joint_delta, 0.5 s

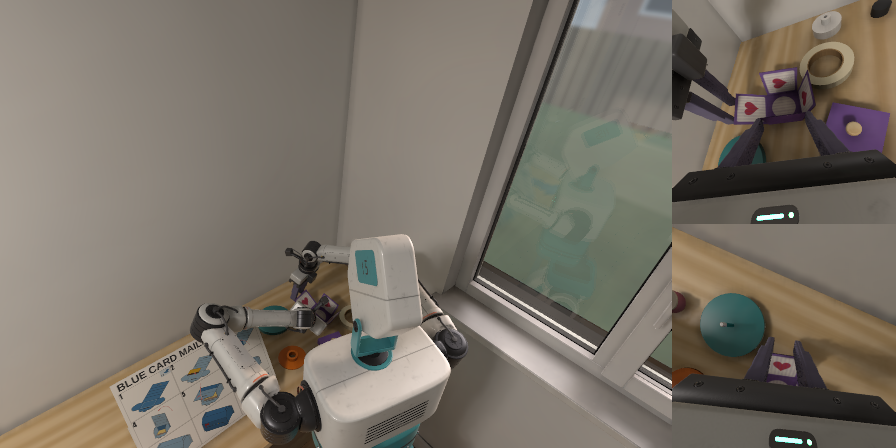R joints 102 5 -120 53 -65 61 12, 641 -36 73, 21 13 -97, 52 -86 0, 36. L joints 101 21 -116 113 -136 47 53, 501 -51 71, 54 -43 -73, -81 -49 -31, 77. Torso joints 330. Base. Camera -413 394 1218, 72 -40 -57, -44 -90 7

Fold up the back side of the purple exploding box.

R586635456790441430630500 L522537456390825299274499 B500500500
